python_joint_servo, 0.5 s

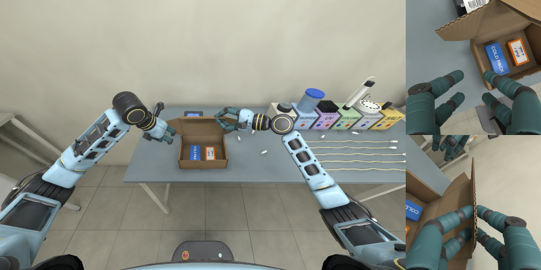R joints 24 33 -20 106 87 -51 -16, 551 -68 257, 45 86 -24, 48 -1 88, 0, tips 19 -5 129, 19 8 131, -19 5 130, -19 -8 130. L joints 45 40 -39 117 54 -98 122, 498 152 197, 35 -17 -92, -34 -94 5, 26, tips 19 21 131, 19 -21 131, -19 -21 131, -19 21 131. Torso joints 819. Base. Head 0 48. Camera 131 0 617, 67 0 -74, 0 -100 0
right.servo_j([0.420, 0.571, -0.352, 1.852, 1.513, -0.891, -0.283])
right.gripper.move(0.000)
right.move_thumb(0.019, -0.005, 0.129)
right.move_index(0.019, 0.008, 0.131)
right.move_middle(-0.019, 0.005, 0.130)
right.move_ring(-0.019, -0.008, 0.130)
left.servo_j([0.779, 0.695, -0.677, 2.038, 0.944, -1.712, 2.132])
left.gripper.move(0.026)
left.move_thumb(0.019, 0.021, 0.131)
left.move_index(0.019, -0.021, 0.131)
left.move_middle(-0.019, -0.021, 0.131)
left.move_ring(-0.019, 0.021, 0.131)
torso.move(0.819)
base.move(0.000, 0.000, 0.000)
head.move(0.000, 0.837)

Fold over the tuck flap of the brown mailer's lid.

right.servo_j([0.220, 0.457, -0.261, 1.826, 1.675, -0.760, -0.996])
right.move_thumb(0.019, 0.006, 0.124)
right.move_index(0.019, -0.016, 0.117)
right.move_middle(-0.019, -0.015, 0.118)
right.move_ring(-0.019, 0.016, 0.117)
left.servo_j([0.789, 0.693, -0.674, 2.026, 0.953, -1.714, 2.117])
head.move(-0.002, 0.836)
